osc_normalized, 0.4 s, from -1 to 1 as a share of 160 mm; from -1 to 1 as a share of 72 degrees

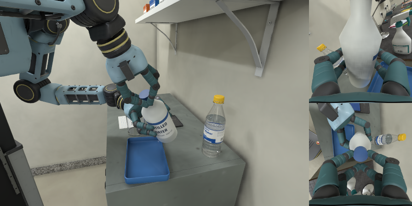R 430 234 248, 14 48 -87, 73 54 42, 25, tips 19 -20 130, 19 21 131, -19 5 130, -19 -5 130. L 434 299 154, 98 -16 -15, -22 -84 -50, 58, tips 18 37 131, 19 -38 131, -19 -39 131, -19 38 131. Camera 640 -81 387, -47 80 -38, 86 51 0

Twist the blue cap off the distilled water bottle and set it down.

[-0.001, -0.006, 0.010, 0.000, 0.000, 0.000, 0.82, 0.000, 0.000, 0.000, 0.000, 0.000, 0.000, 0.000, 0.000, 0.000, 0.000, 0.000, 0.000, 0.000, 0.000, 0.000, 0.000, 0.000, 0.000, 0.23, 0.000, 0.000, 0.000, 0.000, 0.000, 0.000, 0.000, 0.000, 0.000, 0.000, 0.000, 0.000]
